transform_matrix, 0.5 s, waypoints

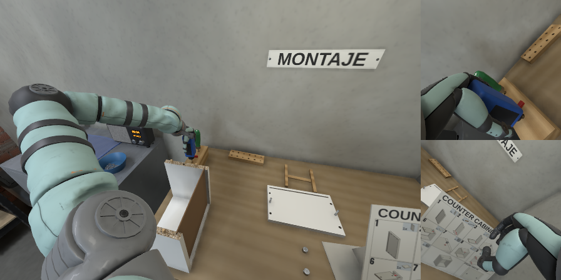R 442 -220 382, 0 0 -100, 91 42 0, 9, tips 14 24 90, 15 55 91, 5 37 62. L 397 560 172, 2 3 -100, -88 -48 -3, 68, tips 13 2 104, 17 -80 105, 3 -77 105. Base. Head 47 32. Camera 81 66 590, 55 62 -57, 73 -68 -4
right matrix: -0.425 0.905 -0.001 0.442 0.905 0.425 -0.001 -0.220 -0.001 -0.001 -1.000 0.382; gripper: 0.009; thumb: 0.014 0.024 0.090; index: 0.015 0.055 0.091; middle: 0.005 0.037 0.062
left matrix: 0.480 -0.877 0.018 0.397 -0.877 -0.479 0.028 0.560 -0.016 -0.029 -0.999 0.172; gripper: 0.068; thumb: 0.013 0.002 0.104; index: 0.017 -0.080 0.105; middle: 0.003 -0.077 0.105
base: 0.000 0.000 0.000
head: 0.820 0.566

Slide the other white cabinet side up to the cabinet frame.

right matrix: -0.425 0.905 -0.001 0.441 0.905 0.425 -0.002 -0.220 -0.001 -0.002 -1.000 0.382; middle: 0.005 0.037 0.063
left matrix: 0.480 -0.877 0.018 0.397 -0.877 -0.479 0.028 0.560 -0.016 -0.029 -0.999 0.192; gripper: 0.062; thumb: 0.013 -0.001 0.104; index: 0.017 -0.077 0.105
